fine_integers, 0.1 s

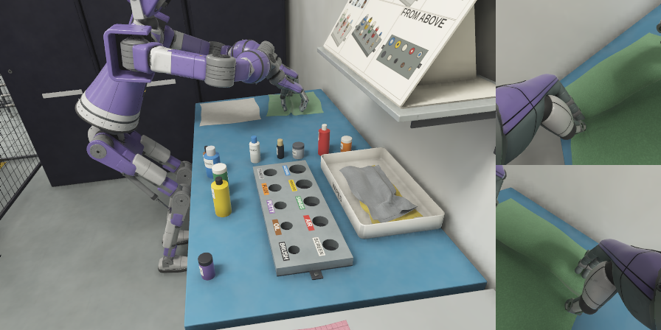R 633 -106 24, 1 0 -100, 99 -10 1, 48, tips 14 16 125, 21 79 125, 4 78 125, -13 79 122. L 658 82 15, 1 0 -100, -100 4 -1, 0, tips 13 -38 124, 17 -51 125, 4 -49 124, -12 -47 122. Base. Camera 356 -1449 597, 4 85 -52, 99 -10 -8
63293,-10550,2389,23274,21044,81,4782,1447,1556,12457,2108,7858,12481,377,7819,12492,-1277,7893,12151,65815,8226,1469,-21789,22588,-88,0,1349,-3775,12356,1696,-5092,12524,439,-4931,12437,-1228,-4718,12193,0,0,0

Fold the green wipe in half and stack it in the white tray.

63382,-10504,1889,23260,21051,88,4837,1454,1567,12459,2113,7871,12480,380,7822,12461,-1282,7899,12147,65837,8232,1367,-21785,22591,-81,60,1791,-5808,11522,1910,-3658,11921,476,-4343,12136,-1228,-4710,12192,1,-8,0
